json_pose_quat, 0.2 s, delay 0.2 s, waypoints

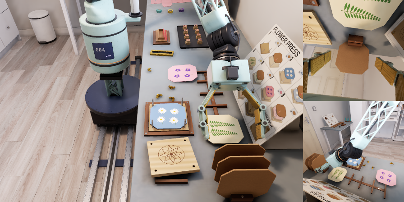R 988 583 102, 84 0 -55, 0 100 0, 152. Base. Camera 1473 363 674, -75 -4 -65, -2 100 -4
{"arm": {"position": [0.988, 0.583, 0.102], "rotation": [0.475, -0.002, 0.880, -0.001], "gripper": 0.152}, "base": [0.000, 0.000, 0.000]}

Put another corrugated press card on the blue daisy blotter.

{"arm": {"position": [1.001, 0.583, 0.094], "rotation": [0.475, 0.000, 0.880, -0.001]}}
